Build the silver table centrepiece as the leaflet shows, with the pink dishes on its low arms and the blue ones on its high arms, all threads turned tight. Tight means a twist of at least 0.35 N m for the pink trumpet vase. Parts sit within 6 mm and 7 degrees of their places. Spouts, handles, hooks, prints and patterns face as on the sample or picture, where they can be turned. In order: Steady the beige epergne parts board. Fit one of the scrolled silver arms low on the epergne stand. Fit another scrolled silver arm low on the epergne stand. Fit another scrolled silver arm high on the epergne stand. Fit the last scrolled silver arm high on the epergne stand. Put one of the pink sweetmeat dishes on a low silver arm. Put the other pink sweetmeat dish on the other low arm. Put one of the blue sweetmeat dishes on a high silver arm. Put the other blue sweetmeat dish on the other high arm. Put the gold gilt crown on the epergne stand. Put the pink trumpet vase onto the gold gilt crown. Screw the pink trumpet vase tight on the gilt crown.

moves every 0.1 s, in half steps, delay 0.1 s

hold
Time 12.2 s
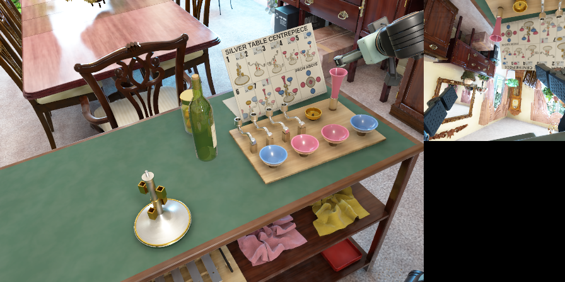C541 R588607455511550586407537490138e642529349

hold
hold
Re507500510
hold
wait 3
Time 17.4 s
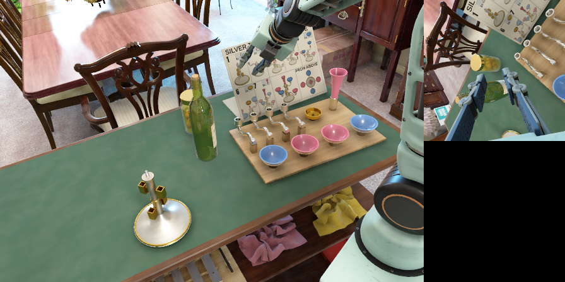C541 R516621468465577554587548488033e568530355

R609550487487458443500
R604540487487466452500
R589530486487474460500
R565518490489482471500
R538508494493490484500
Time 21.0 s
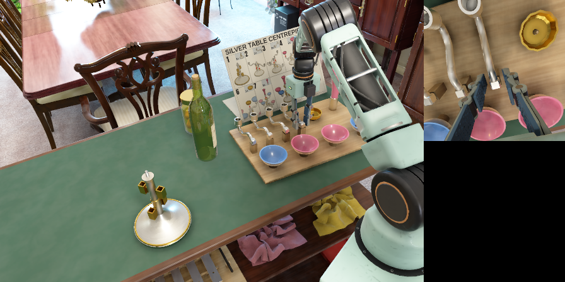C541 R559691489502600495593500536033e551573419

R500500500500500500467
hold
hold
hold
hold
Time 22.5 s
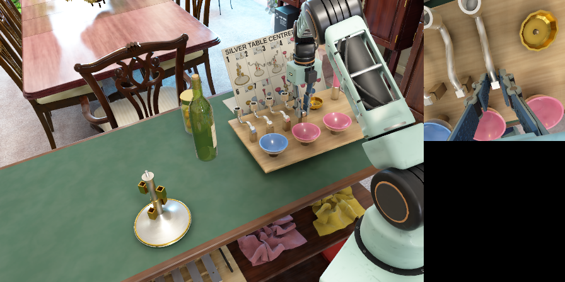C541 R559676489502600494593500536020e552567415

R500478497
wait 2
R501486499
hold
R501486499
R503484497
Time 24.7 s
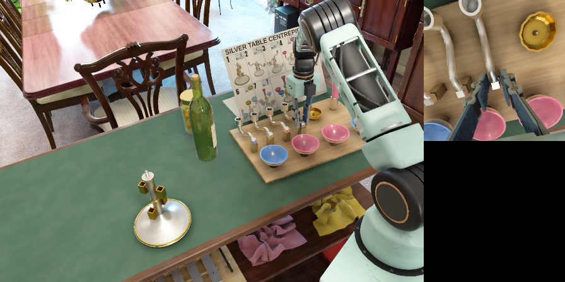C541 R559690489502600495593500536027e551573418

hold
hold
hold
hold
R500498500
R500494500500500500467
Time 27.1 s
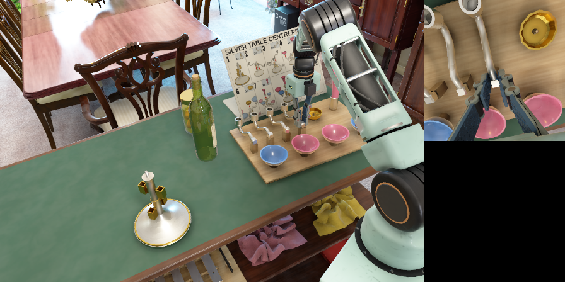C541 R559690489502600495593500536016e551573418

R500460500
R500450500
R500446500
R500444500
R500454500
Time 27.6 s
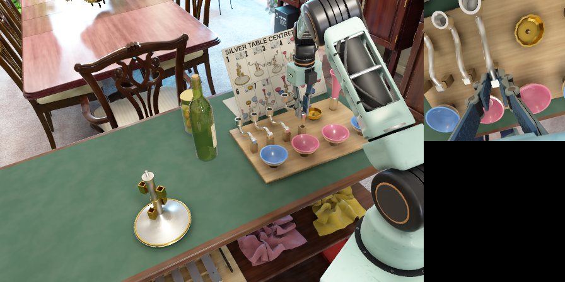C541 R559678489502600495593500536016e551568415

R500468500
R500486500
hold
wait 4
R500500500
hold
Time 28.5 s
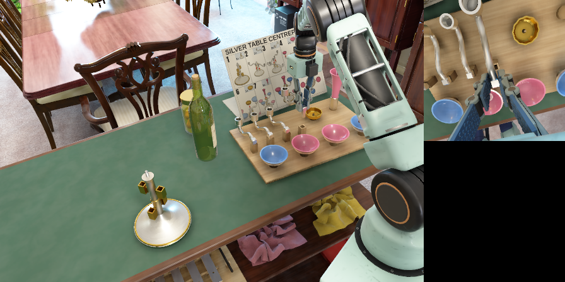C541 R559672489502600495593500536016e552565413

R500500500
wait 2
R496486496504504502500
R489472488507506504500
R474458470513510507500
R461456448514514509500
R446464427513516510500
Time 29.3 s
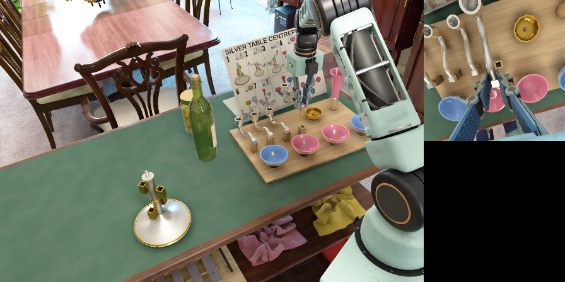C541 R556667486499600500595501532016e552558407

R438476412511518509500
R434486408510516510500
R433492407508516509500
R428496408505516509500
R427496412504514507500
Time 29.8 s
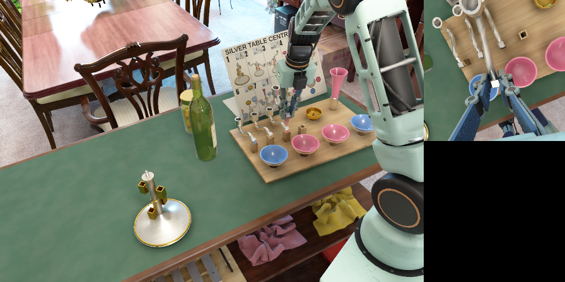C541 R540661463491599513598506517016e551541383

R423496416504514507500
R415496418501516507500
R412496426500516506500
R407496432500516506500
R401494434498516504500e472500463
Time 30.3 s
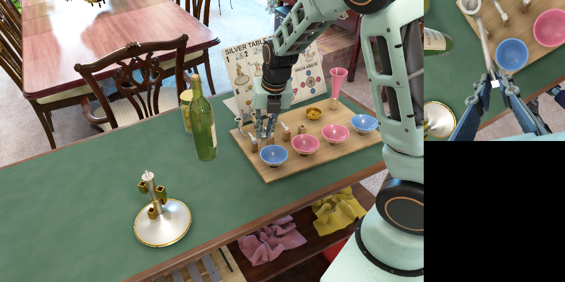C541 R518661440488598518599511503016e550535366

R399494441496516504500e462506470
R395496448494516503500
R395496454493516501500
R392496460493514501500
R388496464493514498500
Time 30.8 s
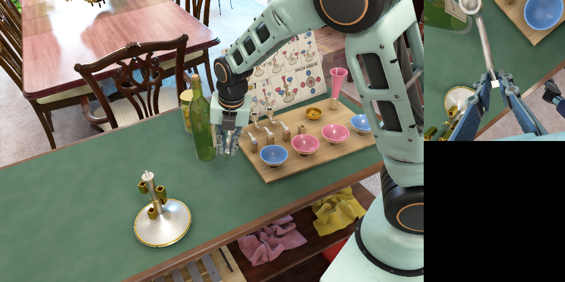C541 R491659425490598516598513487016e540537358

R392498471493514498500
R389498474490516498500
R396500478490514498500
R400506480490514496500
R413516481490512496500
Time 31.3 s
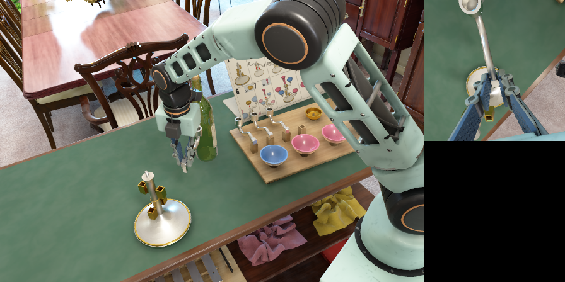C541 R461659417494600508596508472016e521547357

R430526484490510496500
R456526489492508497500
R477524494494506500500
R493512498497504500500
hold
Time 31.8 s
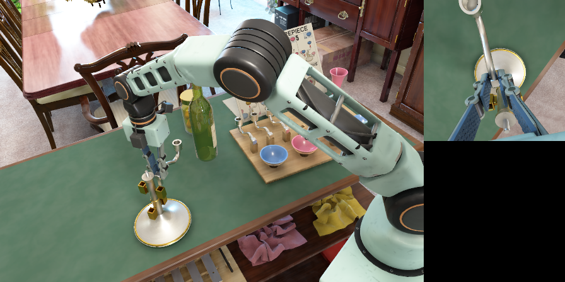C541 R445665413500600500593500463016e507560361

R500498500
hold
R501500499
R499506490
R499510482
R498512477
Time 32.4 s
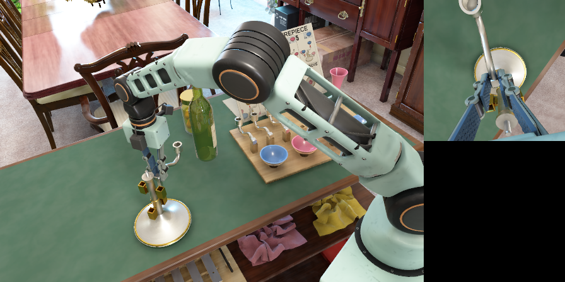C541 R444666412500600499593500462016e507561361

R499512479500502500500
R499512487
R499510496
R501510501
R503512503
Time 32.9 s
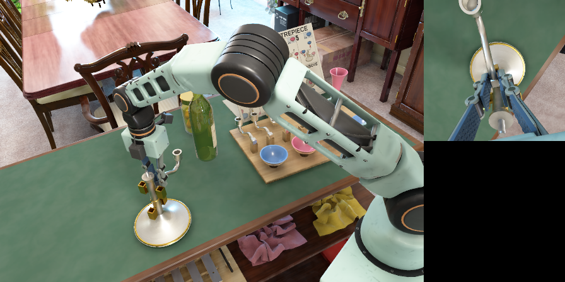C541 R444670408500600499592500461016e506561359

R503516500
R500518497
R499514499
R499504499
hold
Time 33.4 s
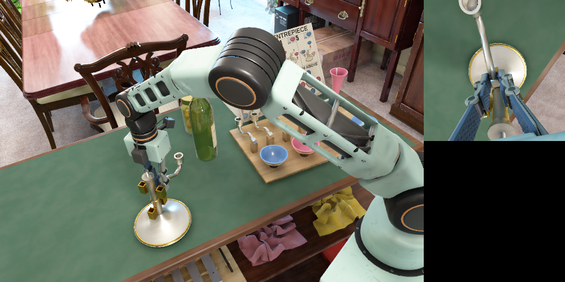C541 R444674408500600499592500461016e505563360

hold
R500508497
R500516497
R499520499
R499518499499500499516
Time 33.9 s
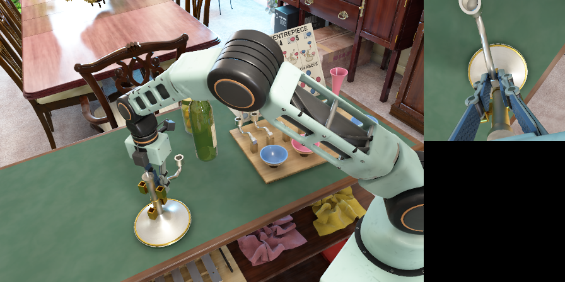C541 R444676408500600500592500461016e505563360

R499512499
hold
hold
R501498501
R503484503
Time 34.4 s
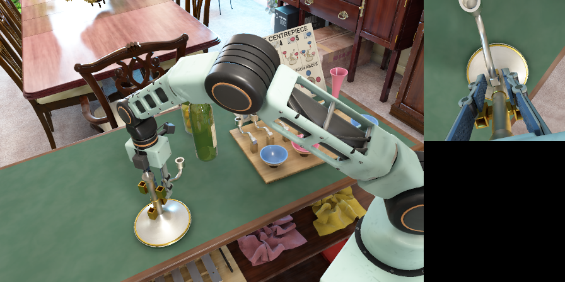C541 R444678408500600499592499462032e504565360

R508470509501498501500
R529466527504494504500
R554474545508488506500
R578486561510484507500
R591494568511482506500
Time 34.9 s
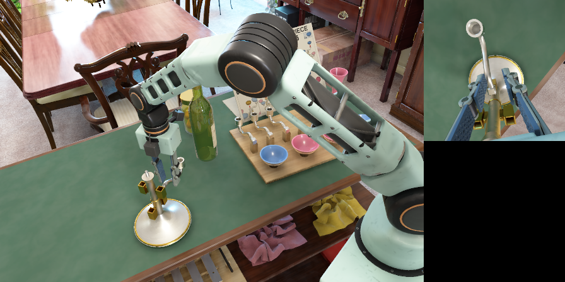C541 R452671415497600503594504468032e509558361

R599500574511480506500
R597500573511478506500
R597500573511480503500
R599500574510480502500
R595502573508480500500
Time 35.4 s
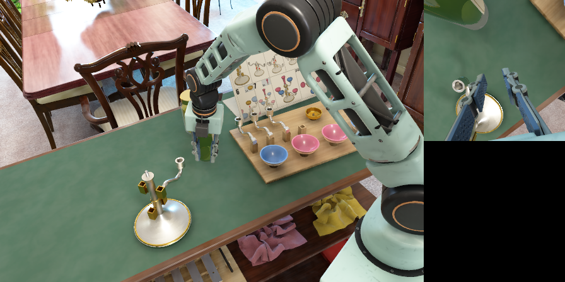C541 R479671435489599512598512487032e524548369

R596500574507480499500e540492539
R597500573504480496500
R600500573502480496500
R599502571500478494500
R596502571499478493500
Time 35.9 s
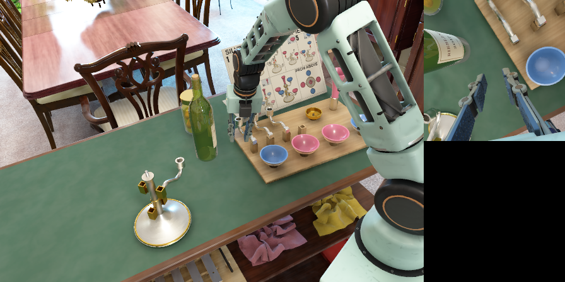C541 R506671455488598513599511507032e537546381

R595500570495480491500
R596502571493480490500
R593504568490480490500
R591510566489480488500
R579520557489482488500
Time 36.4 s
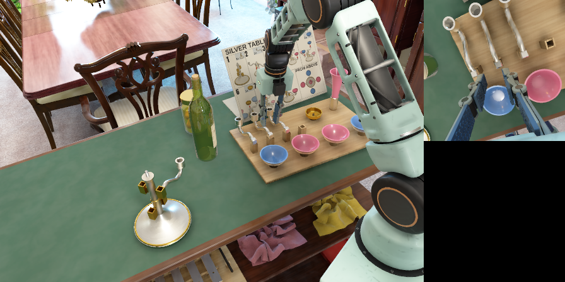C541 R531672474494600505596505526032e546551397

R565528548489484488500
R540530531489488491500
R521528516492494494500
R507516504
R503504500501500499500
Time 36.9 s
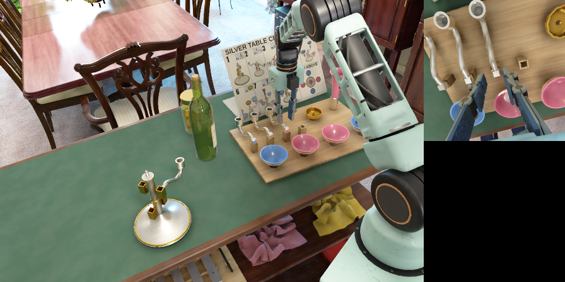C541 R544679483501600494593501536032e549564411

R499500499501500499500
hold
R499502501
R501512501
R503526500
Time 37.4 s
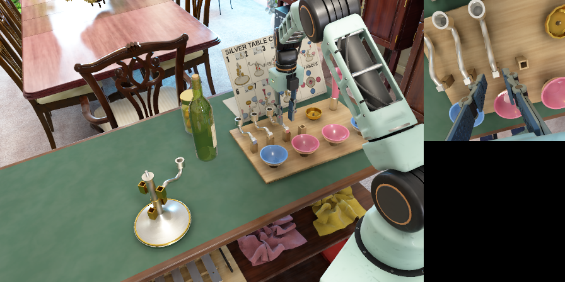C541 R544680483502600495593500536032e548564411

R501538501
R500540500
R500532500
R500524500
R500512500
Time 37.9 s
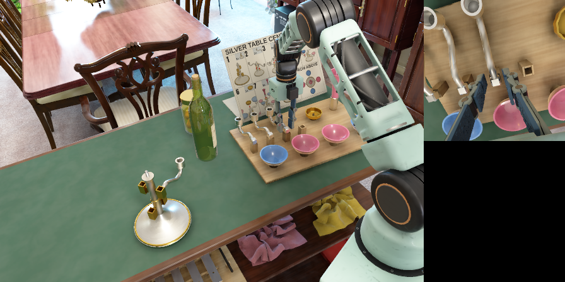C541 R544689483502600495593500536032e548569414

hold
R500500500
R500500500500500500468
hold
hold
hold
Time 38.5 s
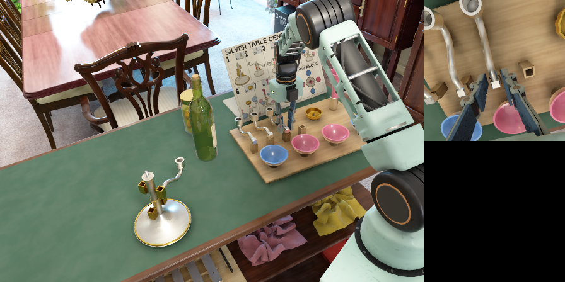C541 R544690483502600495593500536022e547569415

hold
hold
R500498500
R500490500
R500476500
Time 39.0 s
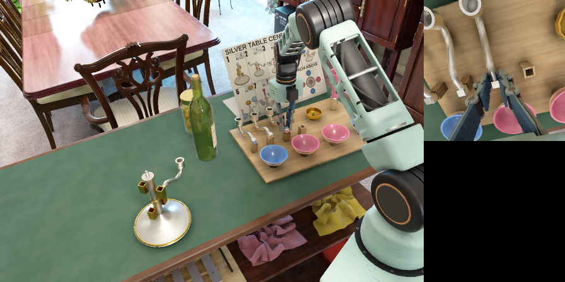C541 R544690483502600495593500536016e547569415

R500462500
R500450500
R500442500
R500444500
R500454500
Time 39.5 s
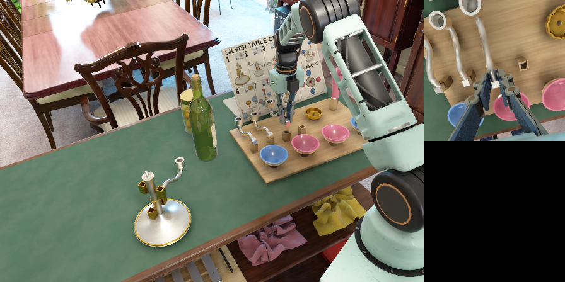C541 R544679483502600495593500536016e548564411

R500470500
R500486500
hold
hold
R496486496503492503500
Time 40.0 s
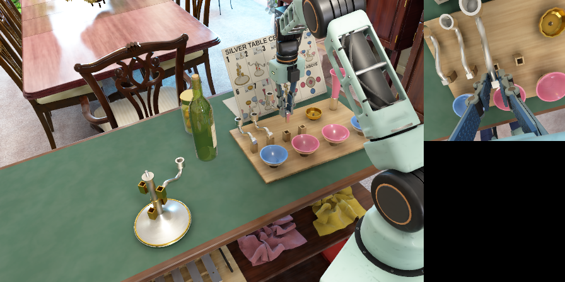C541 R544672483502600495593500536016e549561409

R490470487506482506500
R479452467511470509500
R467446446513460510500
R454444423514452509500
R448450408513450507500
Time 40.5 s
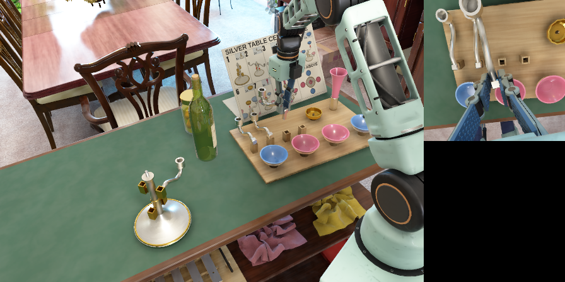C541 R540663476496600502583502555016e553551399

R446458400513450505500
R443464400513452505500
R440466403511454503500
R438466404508456500500
R433466404510454499500
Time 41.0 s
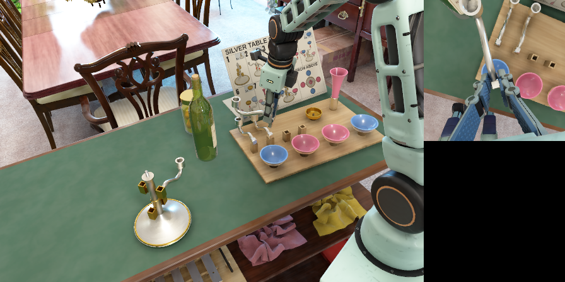C541 R525652450488599512550495587016e559535373

R428466411510454499500
R423466414509454497500
R420466419507454496500
R415466420506452494500
R411466425507452493500
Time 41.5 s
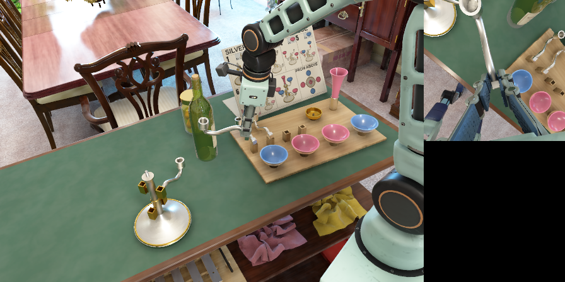C541 R505643426485598516508486599016e564530356

R408466430506454492500
R402464433504452493500
R401466440502454493500
R398468446502454490500
R395468451500454489500
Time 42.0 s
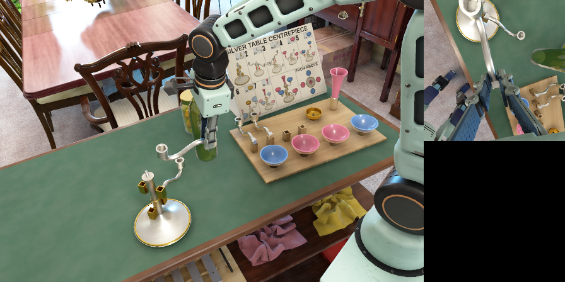C541 R480633407487598514463482591016e559531355

R393470453499454490500
R392476457497454491500
R396488461495454491500
R406514468495458491500e413546528
R420540474496462493500
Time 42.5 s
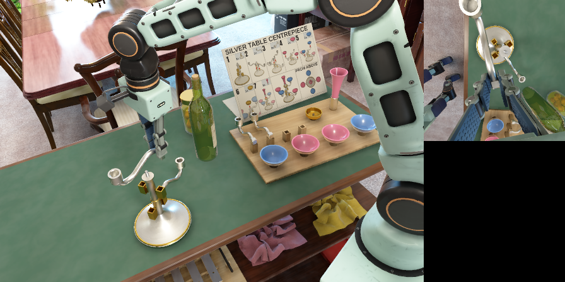C541 R451627394493599508426490566016e539539365

R444562482496470496500
R463572491494478497500
R480576497496484498500
R490576501497488497500
R496572501499492499500
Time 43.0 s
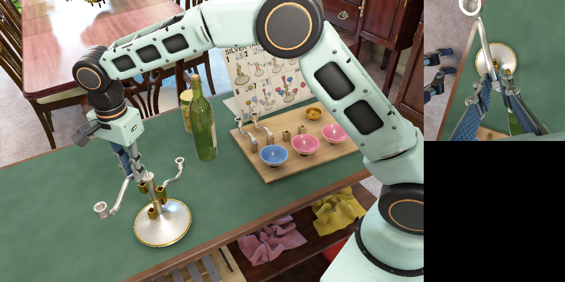C541 R437643390498600502411498545016e521551371

R500568503497494500500
R504566504497496500500
R507564504499496499500
R504550504499498499500
R504536502
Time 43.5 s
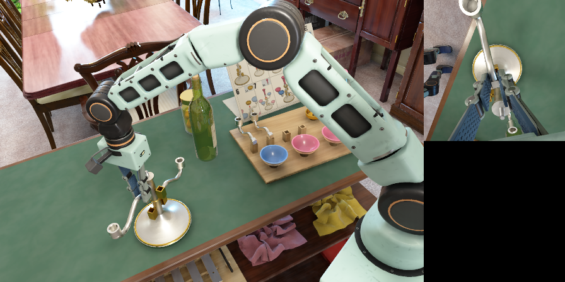C541 R437662390500600501408500539016e516557375

R501516501
hold
R500498500
hold
R500500500
R501504504
R503508509500498500500
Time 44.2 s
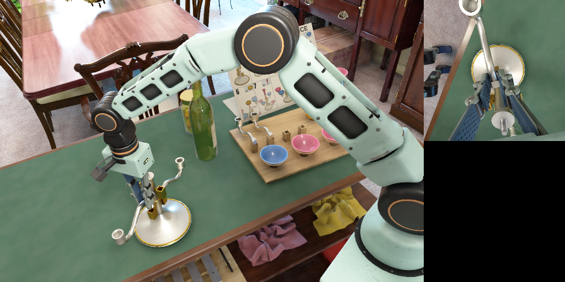C541 R437667391501600500408500539016e515559376

R503510509
R501510504
R500510500
R499512499
R499516499
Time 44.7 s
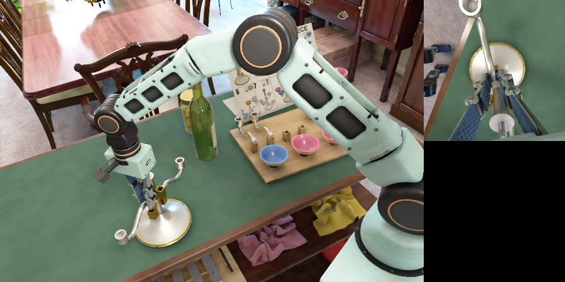C541 R438670392501600500408500538016e514560377

R500518500
R501512501
hold
hold
R501508501
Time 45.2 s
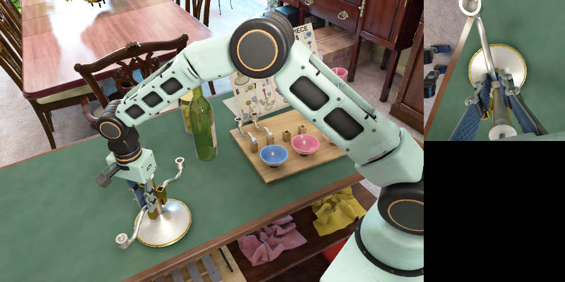C541 R438674392500600500408500538016e513561377

R501516501
R501520501
R499518501500500500516
R500512500
R500504500
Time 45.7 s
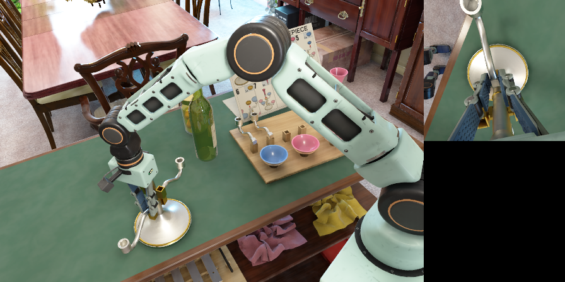C541 R438678392501600500408501538022e512563378

hold
R500496500
R499484499
R497466494
R495438491500504500500
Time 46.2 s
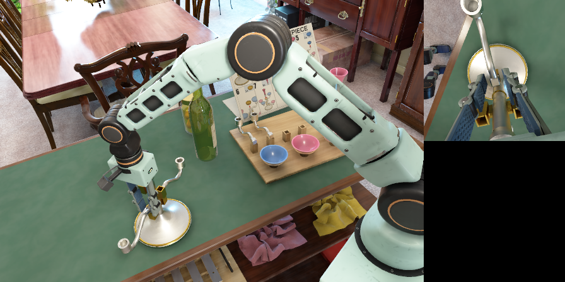C541 R438676392500600500408500538032e512562377

R493412490501506501500
R495392491503510503500
R496384493503512503500
R499380499504516504500
R504380507506522506500
